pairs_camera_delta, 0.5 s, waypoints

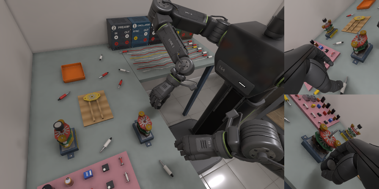R 75 47 661, -16 67 72, -81 33 -49, 21, tips 15 23 104, 18 57 106, 3 55 105, -10 50 102, -24 51 91. L 137 165 465, -9 48 87, 100 7 7, 24, tips 12 -14 104, 12 -65 106, 5 -37 63, -8 -34 56, -18 -33 50. Base. Camera 619, 9 -67 -73

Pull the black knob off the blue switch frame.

R: position x=-7 y=+60 z=+66 rotation rx=+0.1 ry=+0.1 rz=-0.1 grip=-15 thumb thumb_x=+0 thumb_y=+21 thumb_z=-7 index index_x=-1 index_y=-17 index_z=-6 middle middle_x=+1 middle_y=-6 middle_z=-2 ring ring_x=+0 ring_y=+0 ring_z=+0 | L: position x=+0 y=+0 z=+0 rotation rx=+0.0 ry=+0.0 rz=+0.0 grip=-1 thumb thumb_x=+0 thumb_y=+0 thumb_z=+0 index index_x=+0 index_y=+0 index_z=+0 middle middle_x=+0 middle_y=+0 middle_z=+1 ring ring_x=+0 ring_y=+0 ring_z=-1 little little_x=+0 little_y=+0 little_z=+0
